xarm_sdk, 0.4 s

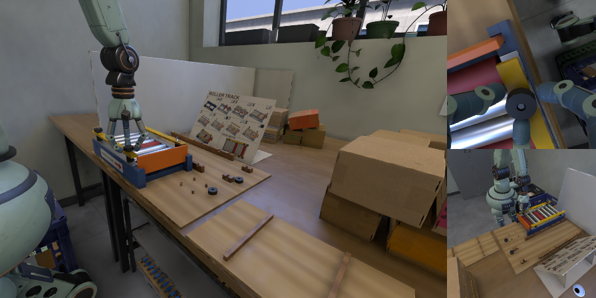R 275 42 876, -1 0 -100, -61 79 0, 35, tips 0 -26 146, 22 13 146, -22 13 146. Base. Camera 15 -581 1108, 71 62 -34, 67 -74 6
arm.set_servo_cartesian([275.3, 42.0, 876.2, 179.7, -0.4, -142.1])
arm.set_gripper_position(212)
arm.move_thumb(0.0, -25.9, 146.5)
arm.move_index(22.4, 12.7, 146.5)
arm.move_middle(-22.0, 12.7, 146.3)
base.move(0.0, 0.0, 0.0)

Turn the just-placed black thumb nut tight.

arm.set_servo_cartesian([275.2, 41.9, 876.3, 179.3, 0.0, -94.2])
arm.set_gripper_position(155)
arm.move_thumb(0.0, -20.9, 146.5)
arm.move_index(18.4, 10.7, 146.5)
arm.move_middle(-18.0, 10.7, 146.3)
base.move(0.1, 0.0, 0.0)
